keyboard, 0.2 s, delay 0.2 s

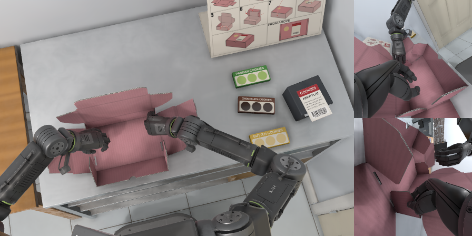R -73 1341 394, -14 80 59, -97 0 -23, 0, tips 14 36 103, 18 46 106, 2 44 105, -8 30 96, -24 41 91. L -249 1277 284, -2 100 -4, -93 -3 -36, 17, tips 14 -29 102, 17 -56 104, 4 -60 105, -10 -60 102, -23 -62 92. Base. Camera 1402, 0 96 29, 100 0 0

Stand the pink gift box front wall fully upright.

L> a1 f8 s1 z9
